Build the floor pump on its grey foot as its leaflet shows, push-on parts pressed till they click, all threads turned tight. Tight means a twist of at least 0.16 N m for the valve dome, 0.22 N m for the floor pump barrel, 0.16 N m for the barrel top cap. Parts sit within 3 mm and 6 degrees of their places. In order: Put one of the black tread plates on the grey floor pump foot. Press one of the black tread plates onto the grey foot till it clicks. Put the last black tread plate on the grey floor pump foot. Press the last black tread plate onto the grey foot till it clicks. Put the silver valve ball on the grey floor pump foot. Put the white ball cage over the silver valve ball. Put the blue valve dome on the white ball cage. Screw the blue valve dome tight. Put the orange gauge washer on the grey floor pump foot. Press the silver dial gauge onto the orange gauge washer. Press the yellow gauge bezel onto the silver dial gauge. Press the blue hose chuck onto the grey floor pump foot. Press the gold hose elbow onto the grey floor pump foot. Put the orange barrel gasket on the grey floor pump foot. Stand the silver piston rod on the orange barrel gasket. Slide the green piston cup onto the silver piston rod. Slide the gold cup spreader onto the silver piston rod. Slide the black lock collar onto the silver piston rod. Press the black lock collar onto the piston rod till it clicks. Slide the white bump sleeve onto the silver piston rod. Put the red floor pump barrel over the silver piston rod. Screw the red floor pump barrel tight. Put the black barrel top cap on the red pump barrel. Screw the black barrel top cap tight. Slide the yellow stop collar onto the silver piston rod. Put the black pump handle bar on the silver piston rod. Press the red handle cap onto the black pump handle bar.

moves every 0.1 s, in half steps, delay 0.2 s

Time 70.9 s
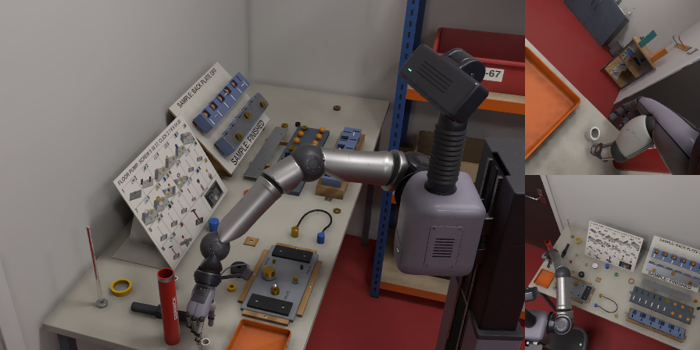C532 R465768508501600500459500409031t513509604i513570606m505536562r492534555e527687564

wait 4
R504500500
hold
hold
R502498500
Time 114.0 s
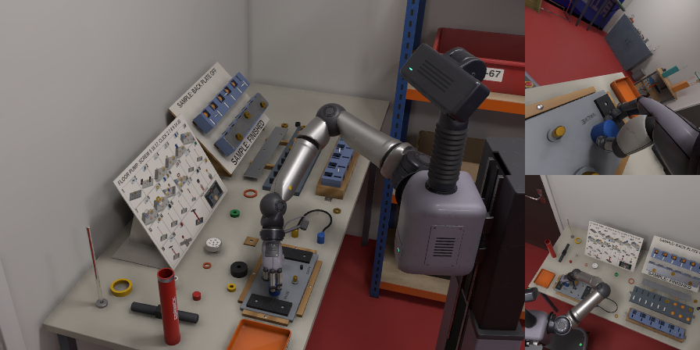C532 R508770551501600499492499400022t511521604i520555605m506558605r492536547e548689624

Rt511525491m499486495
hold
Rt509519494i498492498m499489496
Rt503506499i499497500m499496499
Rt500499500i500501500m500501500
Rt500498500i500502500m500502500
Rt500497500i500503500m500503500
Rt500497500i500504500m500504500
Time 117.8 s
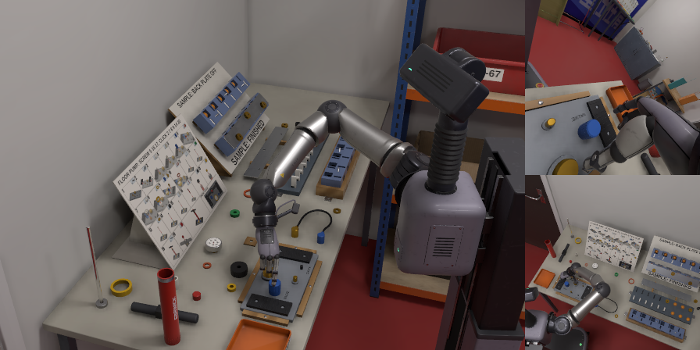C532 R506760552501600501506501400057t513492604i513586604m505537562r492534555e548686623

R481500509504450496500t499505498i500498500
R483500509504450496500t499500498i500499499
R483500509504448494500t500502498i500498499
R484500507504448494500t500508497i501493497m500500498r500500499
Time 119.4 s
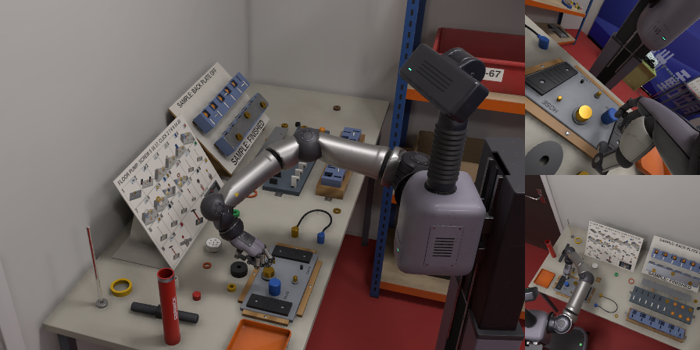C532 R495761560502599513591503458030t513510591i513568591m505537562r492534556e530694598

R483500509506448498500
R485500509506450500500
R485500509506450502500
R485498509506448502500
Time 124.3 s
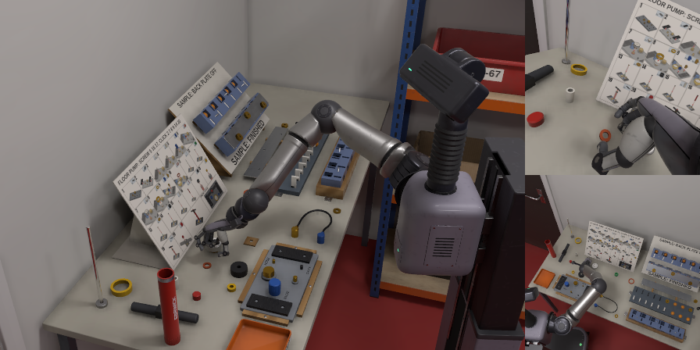C532 R464768579480590460413503549030t513510591i513568591m505537562r492534556e544684618

R488516507498462504500
R492528506498474502500
R496536502
R498534500
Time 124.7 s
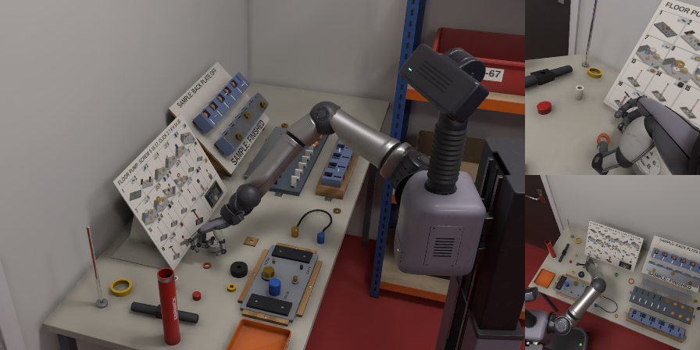C532 R462771581490589455402500522030t513510591i513568591m505537562r492534556e543684617

R500520500
R500508498
hold
hold
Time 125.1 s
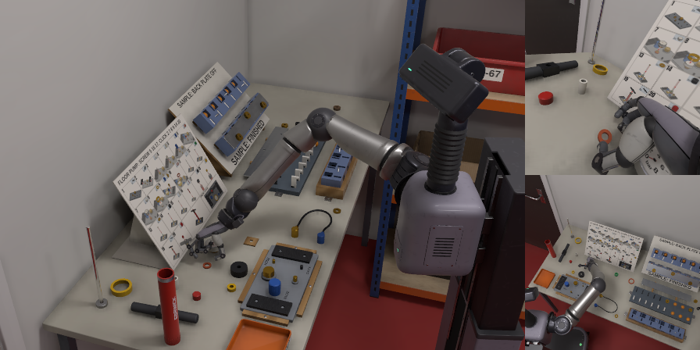C532 R461776581493588453401500516030t513510591i513568591m505537562r492534556e541689616

hold
R500510498t500503500i500496501
R502520498t501505500i501495501
R502528500t501505500i501495500
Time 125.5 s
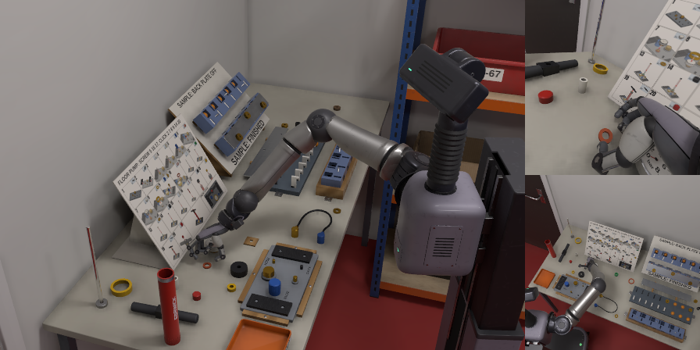C532 R461776581493588454401500516029t513510591i513568591m505537562r492534556e541689616

R502526500t500503499i500498499
R502520500t500501500i500499500
Rt500499500i500498500
R502506498t500502500i501495499m500500498r500500498
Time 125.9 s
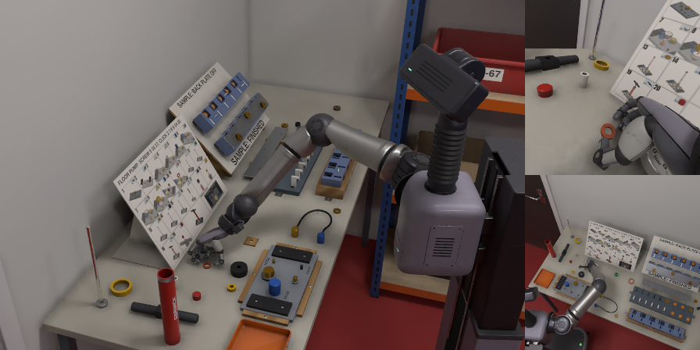C532 R461780581493588453401500516022t513515590i514563591m505537562r492534556e541693617

R500504498t499500500i500499500m500499500r499500500
Rt500503499i500498499m500500499r500500499
Rt500500501i500503501m500500501r500500501
hold
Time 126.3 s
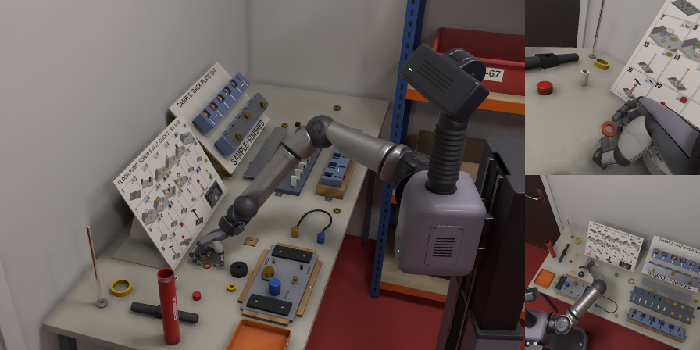C532 R461781581493588453401500516020t514516590i514560591m505536562r491534555e541695617

Rt500504501i500497501
hold
Rt500505500i500495500
Rt500504500i501495500
Ri501496500
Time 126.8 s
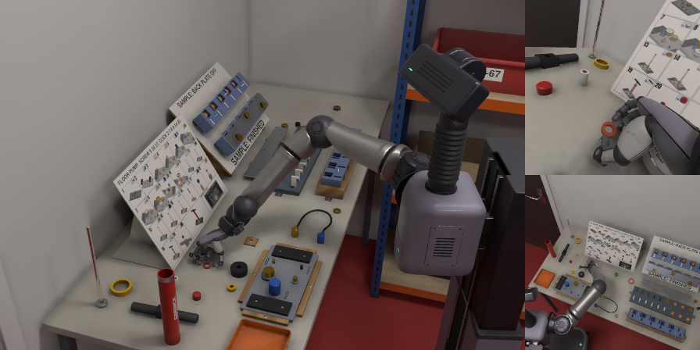C532 R461781581493588453401500516016t515519591i514559591m505537562r492534555e541695617

Ri500496500
Rt499503500i500496500
Rt499500500i499500500
Rt499502499i500498499m500500499r500500499
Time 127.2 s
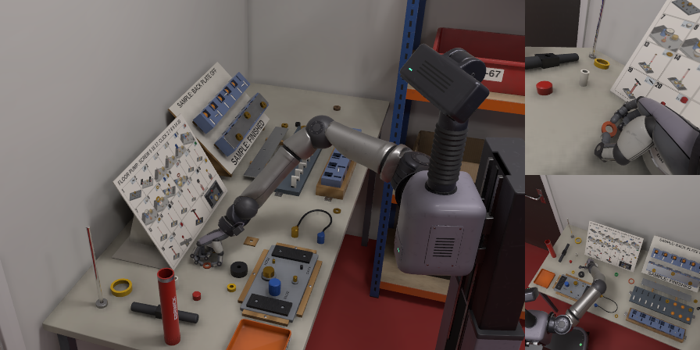C532 R461781581493588453401500516011t515522590i515554591m505537562r492534555e541695617

Rt499503499i500497499m500500498r500500498
Rt500504499i501496499m500500497r500500497
R502496498i501495499m500500497
R500488498t500504498i501494498m500500497r500500498
R500476498t500505498m500500497r500500498
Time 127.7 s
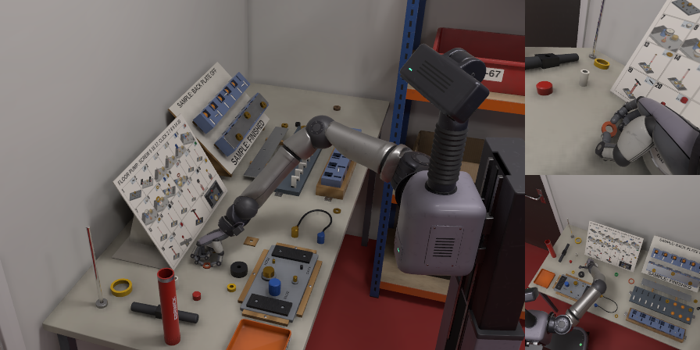C532 R461781581493588453401500516009t515523590i515553591m505537560r492534554e541695617

R500464498r500500498
R502456498t499503499i500495498m500500497r500500498
R502454498i501495498r500501498
R502462500
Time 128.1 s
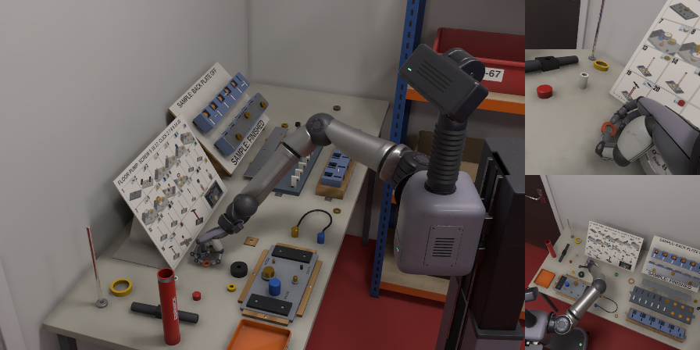C532 R461779581493588454401500516009t515523591i515553592m505537557r492534551e541692617

R502476498
hold
hold
hold
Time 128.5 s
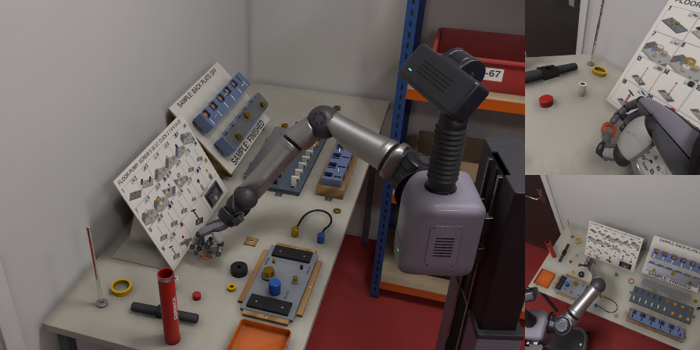C532 R461773581493588454401500516009t515523591i515553592m505537555r492535549e541686616

R523486491500486500500
R543474482500472502500i500496498m500500501r500500501
R563466477500458502500t500502499m500500502
R576464472500452500500e528454510
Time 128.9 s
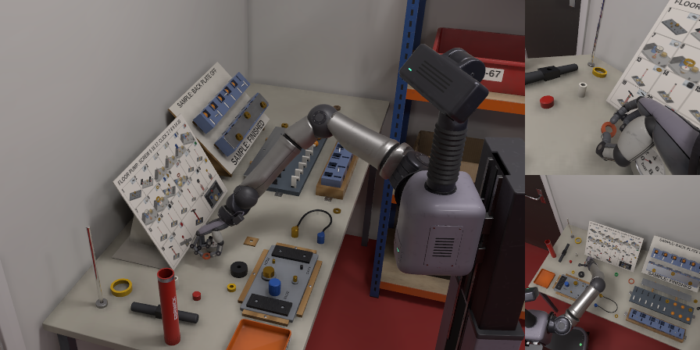C532 R462772581493588453401500514009t515523591i515553592m505537555r492535549e542685616

R582464470500448500500r500500501e526452505
R584468469500448500500e524456501
R584472469498446500500t500503498
R586476469498446500500i501495498r500500499
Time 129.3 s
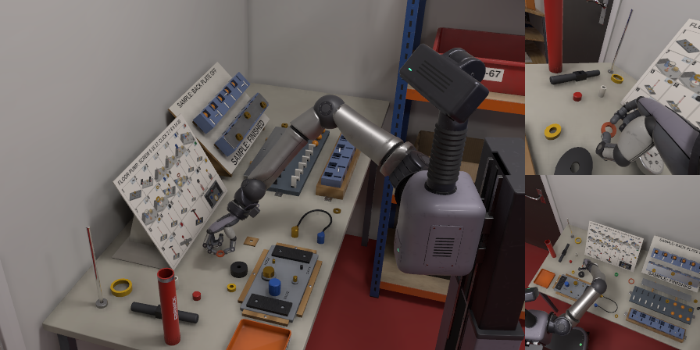C532 R473767577504588453400499490009t515523591i515553592m505537557r492535550e546679618

R586480469498446500500t500504498m500500499
R588484467498446500500m500501498r500501498
R588488467500446498500
R588492465500446498500
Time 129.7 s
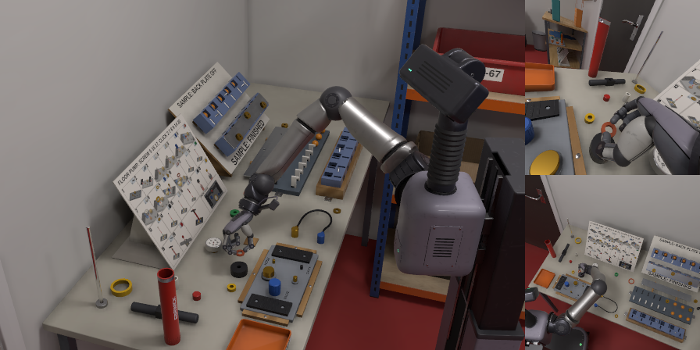C532 R485763573515588455406499465009t515523591i515553592m505537557r492535550e550674619

R590496467500448500500m500500499
R590498465498448500500
R590498465498448500500t500503498
R588500465498446500500i500496498m500500501e493486486
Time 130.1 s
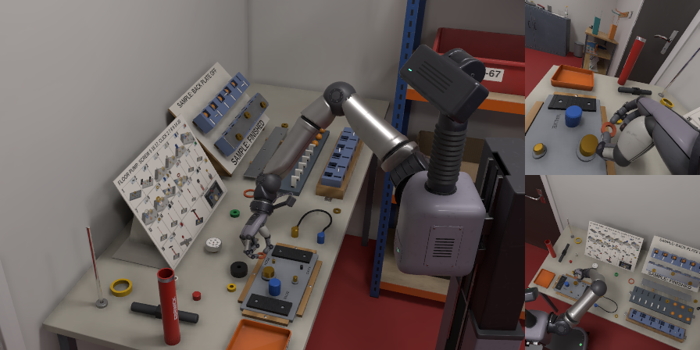C532 R501762567529588462422499437009t515523591i515553592m505538555r492536548e552671619

R582514468500446498500t500502499i500496499r500499501e481496481
R570532472500448498500m500500502e471512480
R551550479500462498500r500499502e467530486
R529556488498476500500m500499502e468540492
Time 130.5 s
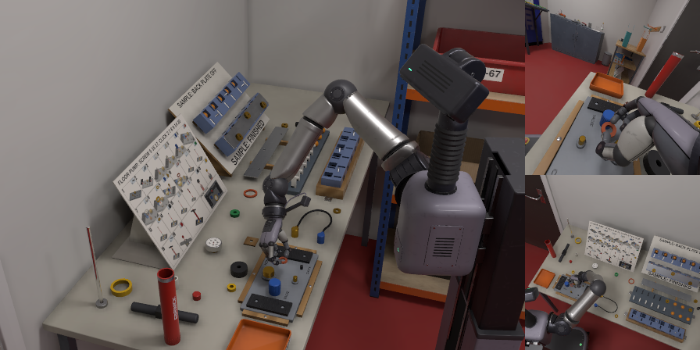C532 R515762563539588472444498417009t515523591i515553592m505537555r492535549e551669617

R514544493
R506528496500496500500
hold
hold
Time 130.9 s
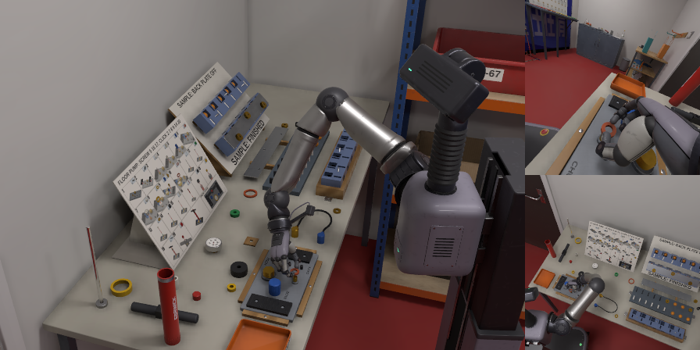C532 R521770560544587478459498409009t515523591i515553592m505537557r492534550e546674616

hold
hold
R500500498498500500500
R500502498494500498500
R500504498
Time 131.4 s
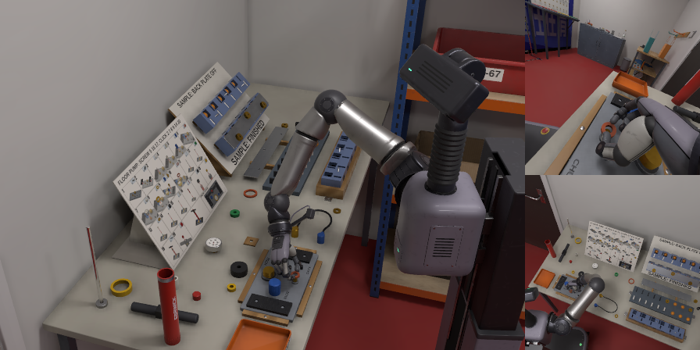C532 R522772560544587479459498409009t515523591i515553592m505536557r492535551e546675615

R502508500
R502508498
R502508498
R500508498
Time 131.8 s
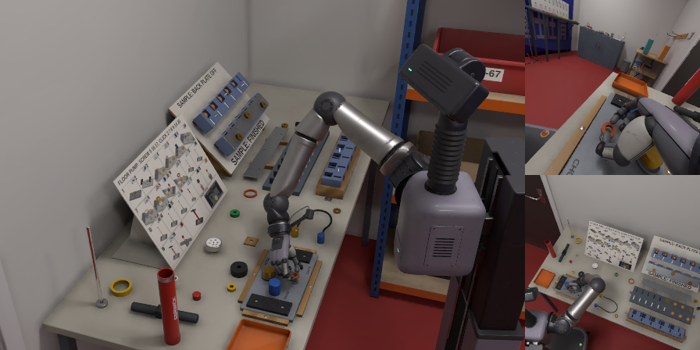C532 R522772560544586476459496409009t515523591i515553592m505536557r492535551e545677616

hold
hold
hold
R502500498
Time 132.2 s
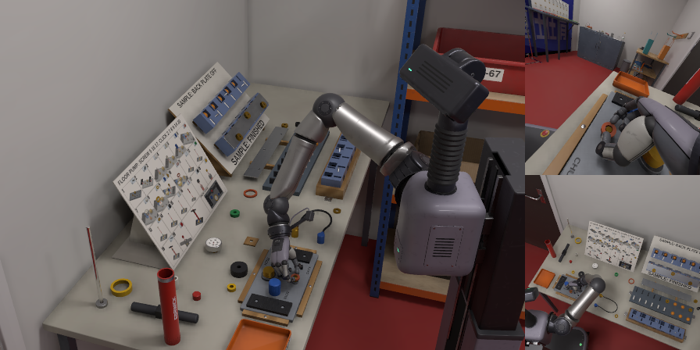C532 R522774560545586476459496409009t515523591i515553592m505536557r492535551e545678616

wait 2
R500500498
R500502498
R500506498
R500508498
R500510500
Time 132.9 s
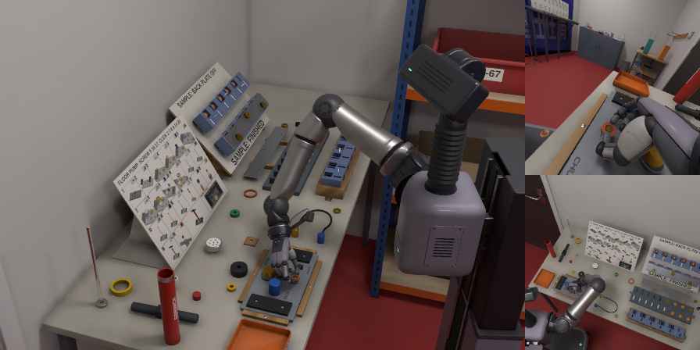C532 R522774560545586476459496409009t515523591i515553592m505536557r492535551e545678616

R500508500
R502508498
hold
hold
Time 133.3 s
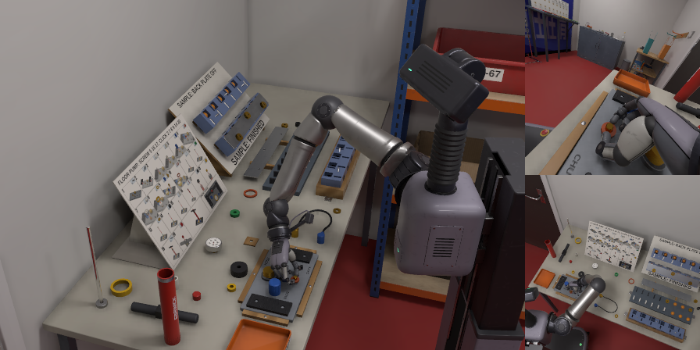C532 R522776560545586476459496409009t515523591i515553592m505536557r492535551e544680616

hold
Rt500501499i501497498
Rt500501500i500499500
Rt500499500i500501500
Rt500497500i500502500
Rt499496500i499504500
Rt499495500i499505500
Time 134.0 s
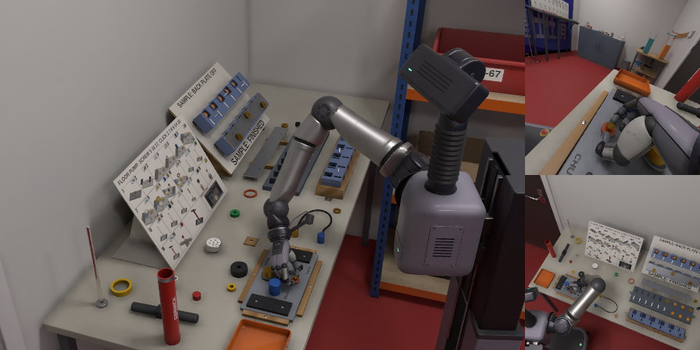C532 R522776560544586476459496409009t515523591i515553592m505536557r492535551e544680616

Rt499495500i499508500m500500502r500500502
Rm500500504r500499503
Ri500504499m500500504r500499504
R500500500i500501499
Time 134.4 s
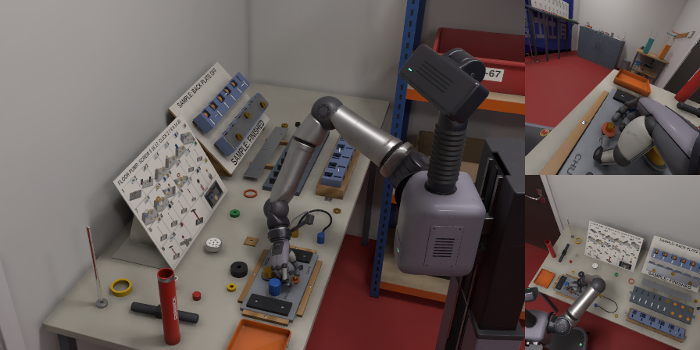C532 R522777560545586476459496409019t514517591i514561592m505536558r492534552e544680616

R500496500
R500478500m500500501
R498456500500500502500
R488432507502500506500
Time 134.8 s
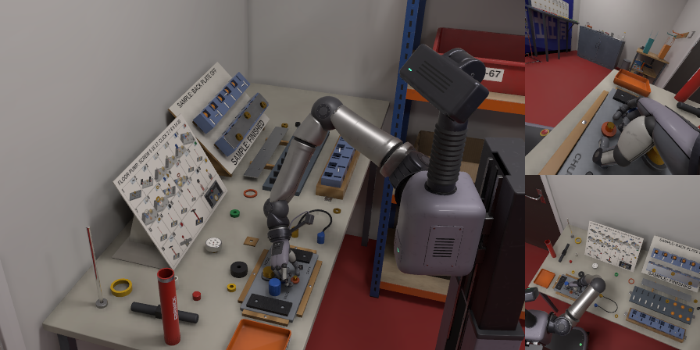C532 R522777560545586476459496409021t514516591i514563591m505536561r492533555e544680616

R475420517505500510500
R456428530507500514500
R444448537509500517500
R442470541509500515500
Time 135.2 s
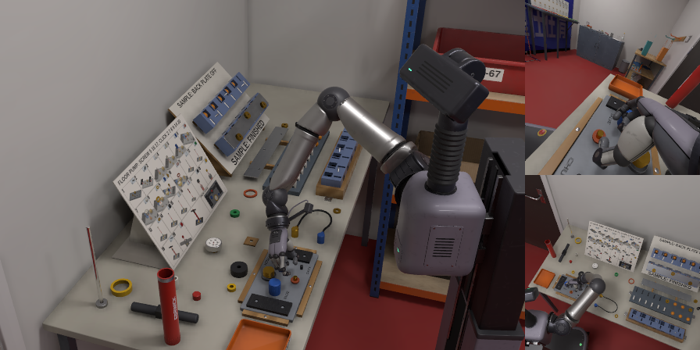C532 R520768562542588477459496409021t514515591i514563591m505536562r492533555e548674617

R448484535507500512500
R465492524506500508500
hold
hold
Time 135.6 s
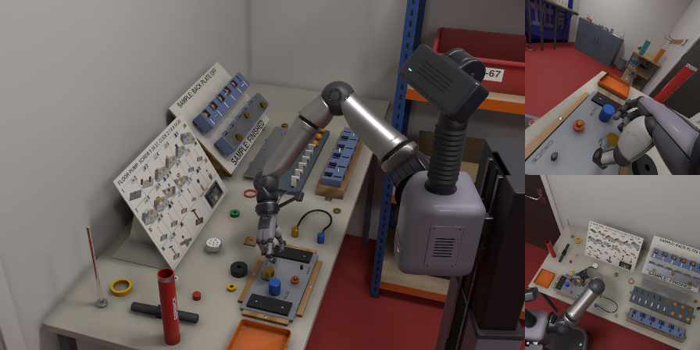C532 R510762568534592481459496409021t514515591i514563591m505536562r492533555e550669616

hold
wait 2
Rt500499503i499503505
Rt500493510i499511511
Rt500483513i499520512
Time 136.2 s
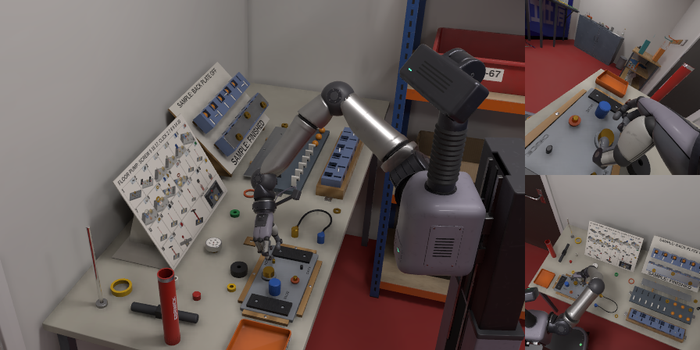C532 R508761570533593482459497409021t514515591i514563591m505536562r492533555e550669616

Rt500478509i500521507
Rt500483503
Rt499491499i501505499
Rt499496499
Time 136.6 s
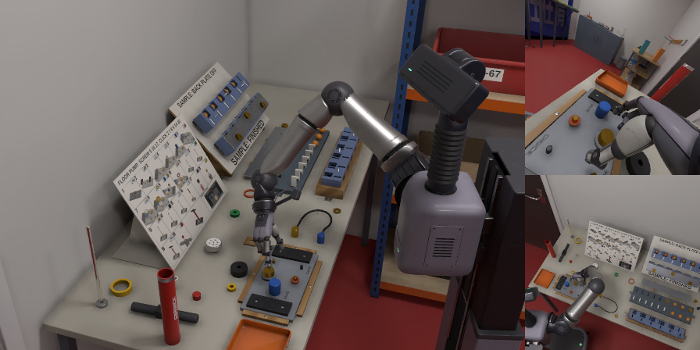C532 R508761570533593482459497409052t514496605i512586604m505536562r492533555e550669616

Ri500501500
R498500500t499506501i500494502
R483498511502500504500t500509501i500489502
R461498526505500510500i500491501
R433498546509500517500t500505500i500495500
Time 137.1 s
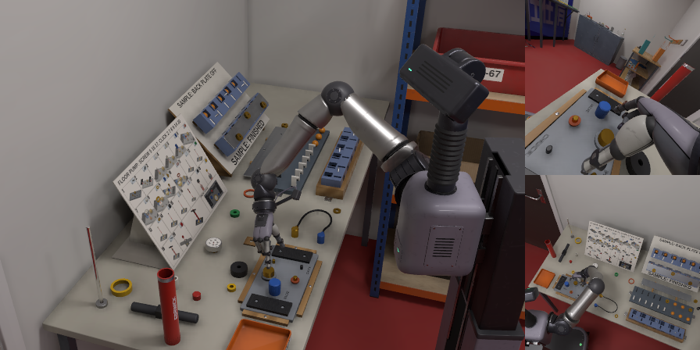C532 R508761570533593482459497409058t513491604i513588604m505536562r492533555e550669616

R410498561511500521500t500501500i499500500
R394498572513502525500t500506501i500495501m500500499
R387498580515502527500t500502500i500498500m500501500
R383496582516502529500t499503500i500497500
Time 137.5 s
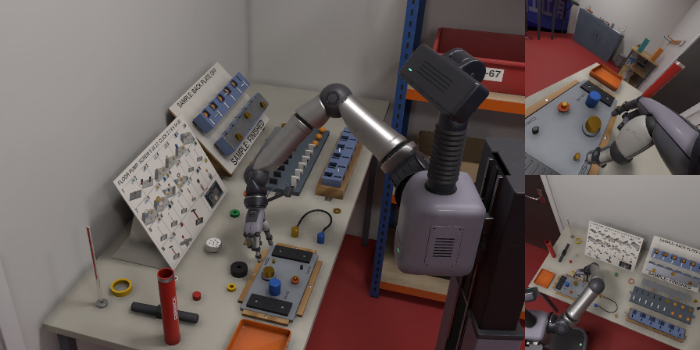C532 R499761576526595486460497409045t513500605i513578605m505536562r492533555e548671615

R383496582516500529500t499505500i500495500m500500498r500501498
R388498578517500527500t500499500i500501500m500500501r500500501
R398504572515500525500r500500501
R425520552511502519500m500500501
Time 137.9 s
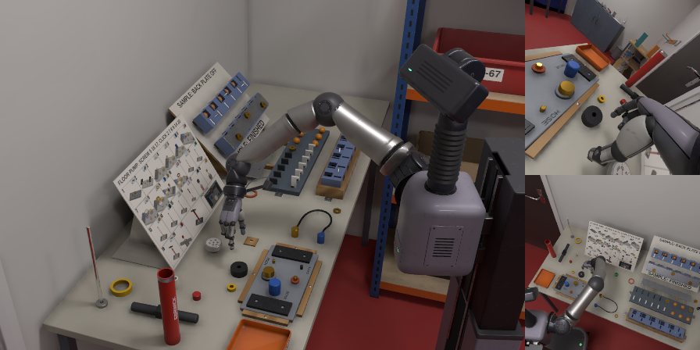C532 R480761589512599493459498409039t512504605i513574606m505537562r492534554e543677614

R454538532507502512500
R479536513
R492526504
hold
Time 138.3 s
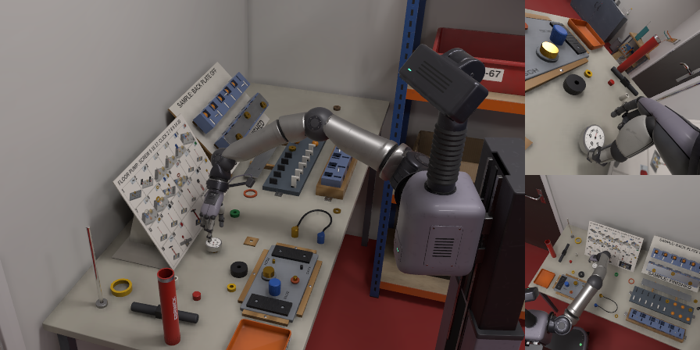C532 R466764599501600499459500409042t513502605i513576606m505537562r492534555e538687611

hold
hold
hold
R502512500
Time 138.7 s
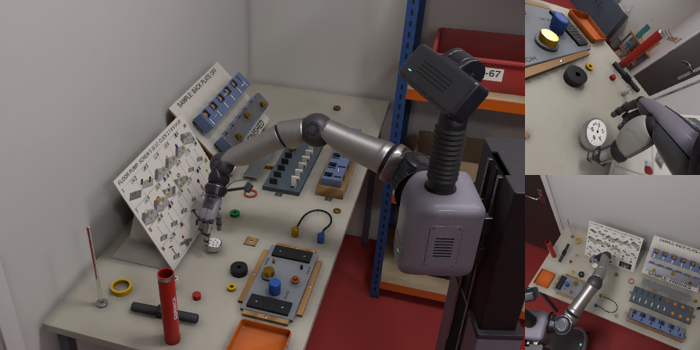C532 R465767600500600500459500409042t513502605i513576606m505537562r492534555e537690611

R504526500
R502534498
R502534498
R502526498
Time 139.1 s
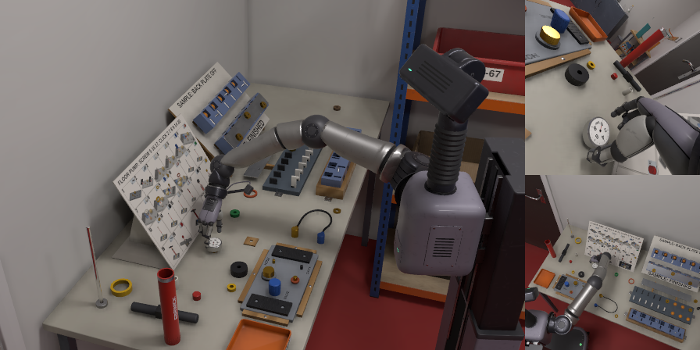C532 R465770600500600500459500409042t513502605i513576606m505537562r492534555e536691611

R502516498
hold
hold
hold
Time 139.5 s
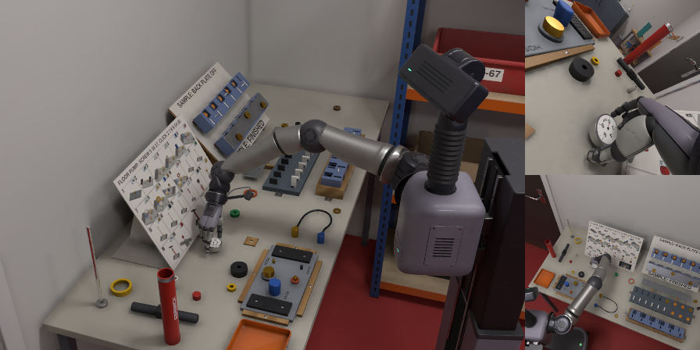C532 R465774600500600500459500409042t513502605i513576606m505537562r492534555e536694610

Rt500502500i500498500
Rt500503500i500497500
hold
Rt500503500i500497500
Rt500503500i500497500
Ri500497500
Rt500503500i500497500
Rt500503500i500497500
Ri500497500
Rt500503500i500496500
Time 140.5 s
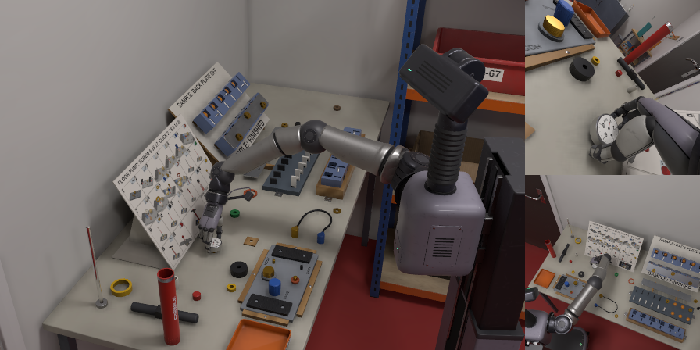C532 R465775600500600500459500409034t513506605i513571606m505537562r492534555e536695610

Rt500503500i500495500
Rt500499500i500500499
Rt500503499i500497499
Rt500508499i501492499m500500497r500500498
Rt500509499
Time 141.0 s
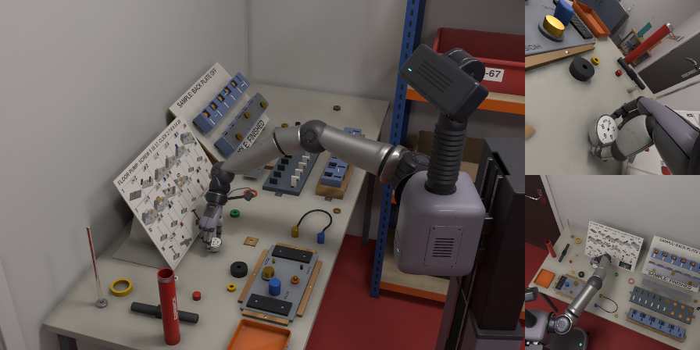C532 R465775600500600500459500409030t513509605i513567606m505537562r492534555e536695610

R502492498t500510499i501491499r500500497
R502484498m500500497
R502472498r500500498
R500464498m500500497r500500498
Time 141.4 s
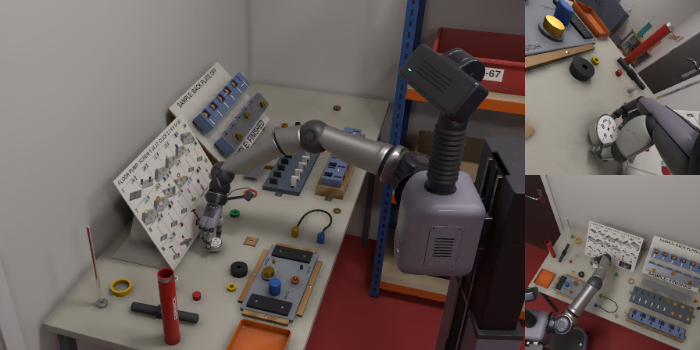C532 R465775600500600500459500409028t513510604i513566605m505537559r492534553e536695610

R500456498
R502452500i500491499m500500498r500500498e506466498
R502462500
R502474498m500500498r500501498
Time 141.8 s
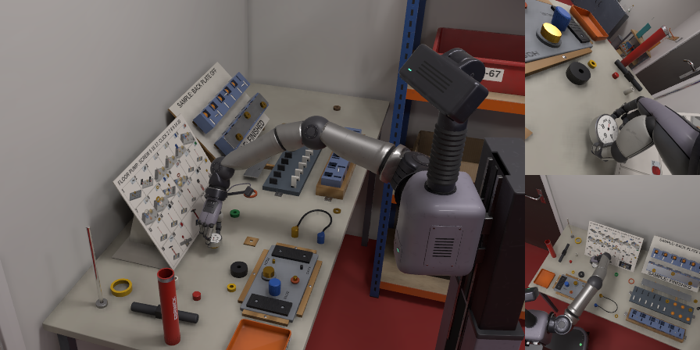C532 R465770600500600500459500409028t513510604i513566605m505537556r492534551e537691611

hold
hold
Rm500501499r500501499
hold
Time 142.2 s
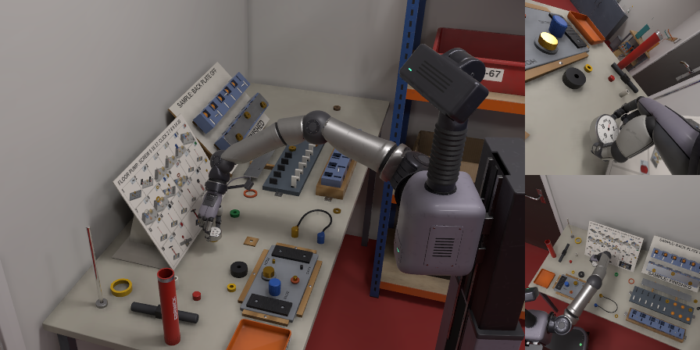C532 R465765600500600500459500409028t513510604i512566605m505537554r492535549e537688610

hold
R519480487500494500500
R536462474500488500500
R560438457500482500500
R577424446500478500500
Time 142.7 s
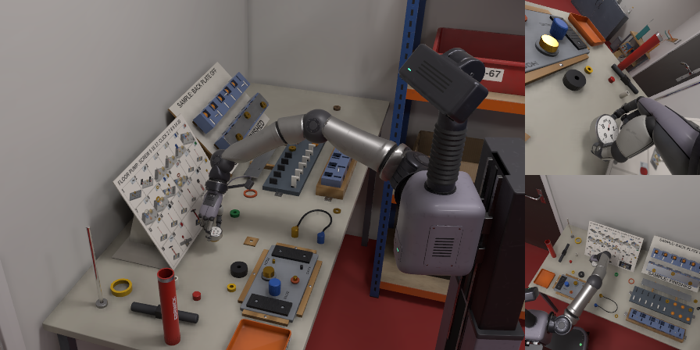C532 R467764599500600500460500408029t513510604i512566605m505538553r492536548e537687611

R594422435500474500500
R604430428500472500500
R615450420500472498500
R619468416500472498500
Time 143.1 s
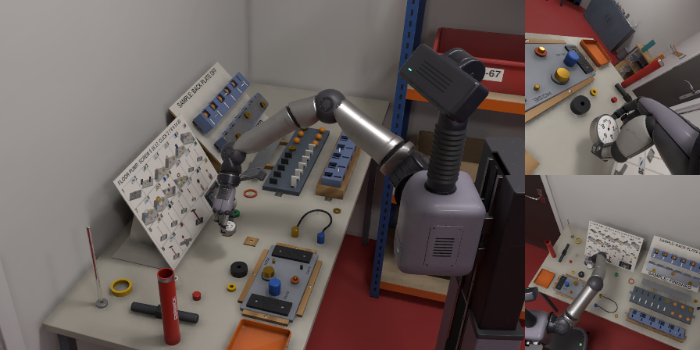C532 R476755592500600500470500405029t513510604i512566605m505538553r492536548e545674613

R623488415500470498500
R623506415500470498500e540458498
R621526417502470498500
R617542418502472498500
